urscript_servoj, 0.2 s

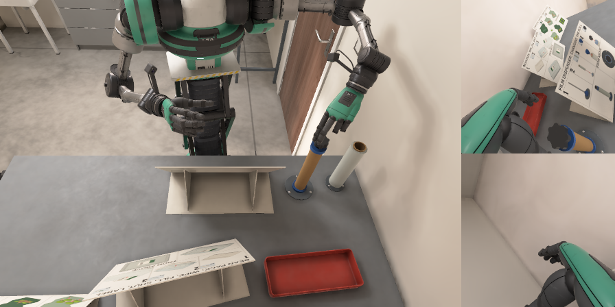R joints -3 26 -10 131 -123 11 -130, 449 -80 489, 36 93 11, 84 -38 39, 96, tips 15 -12 123, 21 106 124, 4 106 125, -13 107 122, -28 104 102. L joints 101 71 -98 95 114 -61 -36, 493 289 379, 0 1 -100, -58 82 0, 96, tips 15 12 123, 23 -106 124, 6 -106 125, -10 -40 66, -21 -39 60. Torso joints 455. Base. Camera 956 -162 987, -57 18 -80, 25 97 4
servoj([-0.0520, 0.4600, -0.1678, 2.2808, -2.1555, 0.1971, -2.2698]) # right
rq_move(0) # right
set_thumb([0.015, -0.012, 0.123]) # right
set_index([0.021, 0.106, 0.124]) # right
set_middle([0.004, 0.106, 0.125]) # right
set_ring([-0.013, 0.107, 0.122]) # right
set_little([-0.028, 0.104, 0.102]) # right
servoj([1.7618, 1.2352, -1.7050, 1.6539, 1.9890, -1.0654, -0.6254]) # left
rq_move(0) # left
set_thumb([0.015, 0.012, 0.123]) # left
set_index([0.023, -0.106, 0.124]) # left
set_middle([0.006, -0.106, 0.125]) # left
set_ring([-0.010, -0.040, 0.066]) # left
set_little([-0.021, -0.039, 0.060]) # left
set_torso([0.455])
set_base([0.000, 0.000, 0.0000])

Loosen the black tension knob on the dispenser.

servoj([-0.0504, 0.4590, -0.1686, 2.2793, -2.1563, 0.1980, -2.2699]) # right
servoj([1.7299, 1.2545, -1.7130, 1.6688, 1.9781, -1.0309, -0.6353]) # left
rq_move(23) # left
set_thumb([0.015, 0.004, 0.124]) # left
set_index([0.023, -0.093, 0.125]) # left
set_middle([0.006, -0.097, 0.125]) # left
set_ring([-0.011, -0.041, 0.066]) # left
set_base([0.000, 0.000, 0.0004])
